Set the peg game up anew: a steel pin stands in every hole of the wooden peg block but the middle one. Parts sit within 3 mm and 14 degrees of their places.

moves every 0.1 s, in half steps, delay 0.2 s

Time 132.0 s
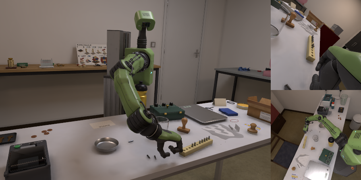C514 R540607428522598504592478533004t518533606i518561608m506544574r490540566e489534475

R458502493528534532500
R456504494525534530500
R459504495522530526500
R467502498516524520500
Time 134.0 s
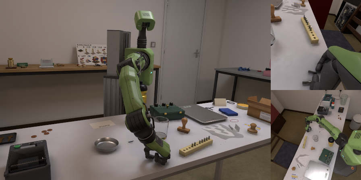C514 R525614430487594532599515496003t518533606i518559607m506544574r490540566e495532474

Rt500504500i500497501
Rt500505500i500496501
hold
Ri500496500
Rt500501500i501496500
Rt500497500i500500501
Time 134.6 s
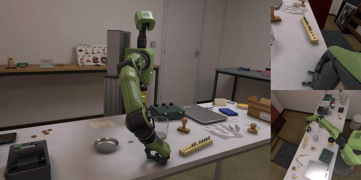C514 R525614430487594532599515496000t518538606i519556608m506544574r490540566e495532474

Rt500500498i500499499m500500499
Rt500502498i500498498m500500497r500500497
Rt500504498i500496498
Rm500500497r500500497
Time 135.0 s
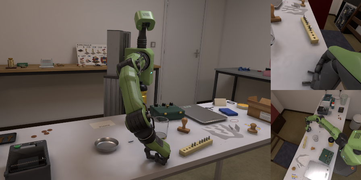C514 R525614430487594532599515496000t518537606i519554607m506544574r490540566e495532474

Rm500500497r500500497
Rm500500497
Rm500500497r500500497
Rm500500497r500501497
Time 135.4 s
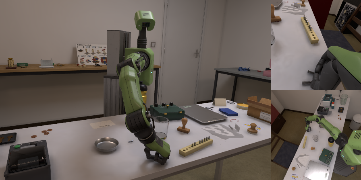C514 R525614430487594532599515496000t518537606i519554607m507544569r490540561e495532474

R497494501e498490499
R497476501m500501497e498474499
R499460502i500497499r500501499e500460500
R501450503t500502499i500498499m499500500r500501500e500456500
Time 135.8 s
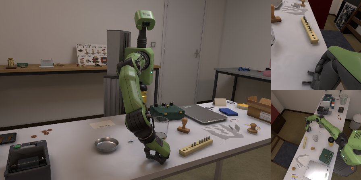C514 R525613430487594532599516496000t518537606i519554607m507544566r490541558e495531474

R501454503m500499502r500500501e500454500
R502466501m500499503r500500502e500462500
R499482502e498480499
Re500496500
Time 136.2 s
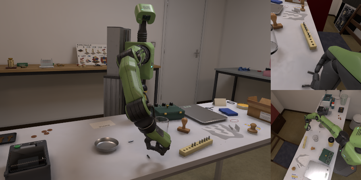C514 R525603430486594532599516496000t517537606i519554608m506544566r490542558e495522474

R500500500
hold
hold
R503498499497498496500
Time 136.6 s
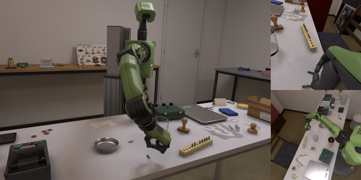C514 R525602430486594532599516496000t517537606i519554608m506544567r490542559e495519474

R507498499497494494500
R511498501492490489500
R513498501490484485500
R520498502483478477500
R526500503478472469500
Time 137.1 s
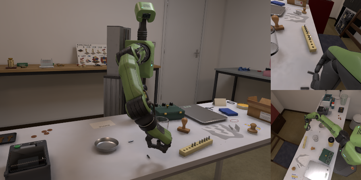C514 R526602430490595529599511499000t517537606i519554608m506544567r490542559e494519474

R528502507476468466500
R527504508474468465500
R525508512472468464500
R522510514470468463500t500503499r500499501
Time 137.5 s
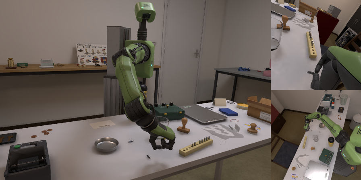C514 R531602430503599516599495516000t517537606i519554608m506544567r490542559e490521475

R522508514469468465500i501497499
R523504515468468466500m500501499r500500499
R523498515468468466500i500498499
R523494515469468465500i500497499
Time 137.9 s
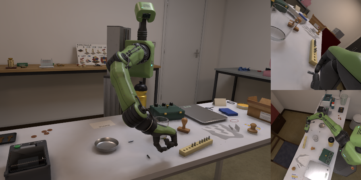C514 R538604432530595497585474545000t517537606i519554608m506544567r490541560e484526476

R526486515467470465500i500497498
R529482514466470467500t501504499i501496498
R532478516466470467500
R534480517466472467500t501503499i501497498
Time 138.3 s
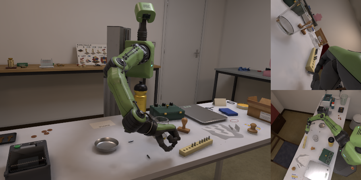C514 R545602435556582485565469570000t517537606i519554608m506544566r490542559e481532478

R539484520464474466500
R544488524461478467500
R547492531461480467500m500500501r500500501
R545496534462484470500
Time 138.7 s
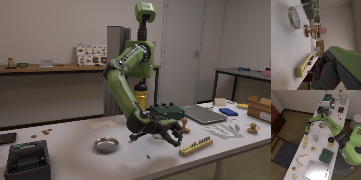C514 R553597438577561480541477588000t518537607i519554608m506544566r490542559e480535478

R538498530469488474500
R529498523477492480500r500500501
R514500512
R505500503497498498500
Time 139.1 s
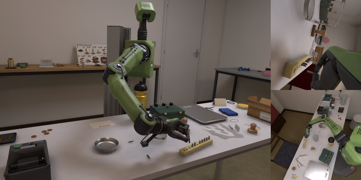C514 R563595445591536477526495596000t518537607i519554608m506544567r490542560e479538480

hold
hold
R499510502502502501500
R500522504504506505500
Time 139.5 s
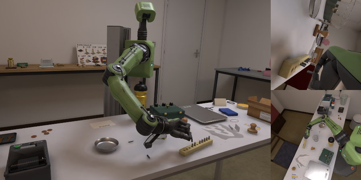C514 R565595446592531477525499597000t518537607i519554608m506544567r490542560e479539480

R500526504504510505500
R501524503504510505500
R499520502503510504500
R500514500501508503500
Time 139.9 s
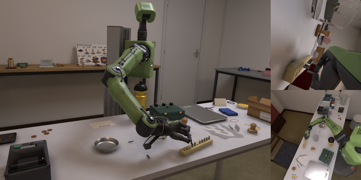C514 R565599446591533474528498596000t518537607i519554608m506544567r490542560e478541481

R500510500502504501500
R500510500502504501500
R500508500502504501500
hold
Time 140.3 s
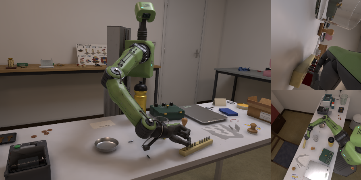C514 R565602446589535470534497594000t518537607i519554608m506544567r490542560e477543482

R500502500
hold
hold
hold
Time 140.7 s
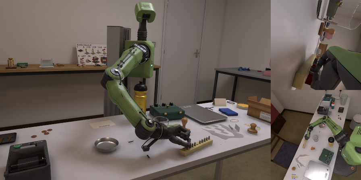C514 R565603446588536468535496594000t518537607i519554608m506544567r490542560e477544482

Rt500501499i500499499
Rt499500500i500499500
Rt500498500i500502500
Rt500497500i500503500
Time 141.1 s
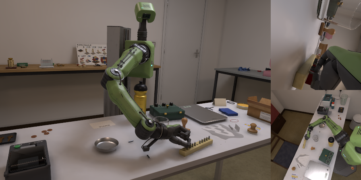C514 R565603446588536468535496593000t518537607i519554608m506544567r490542560e477544482

Rt501495500i500505500
Rt500498500i499505500m500499503r500499503
Rt500499500i499504500m500499505r500499504
Rm500499505r500499504
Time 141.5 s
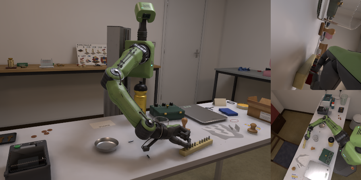C514 R565604446588536468535496593002t518534606i519557608m506544567r490542560e477544482

R497492501502498501500m500500504
R492480502504490500500r500500502
R482476495513492505500
R471486477526504515500
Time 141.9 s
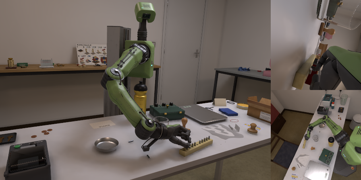C514 R565603446588536469535496594004t518533606i518561608m506543573r490540565e477543482

R463492463536514525500
R458492461542520528500
R455492461543522531500
R455494466543524533500
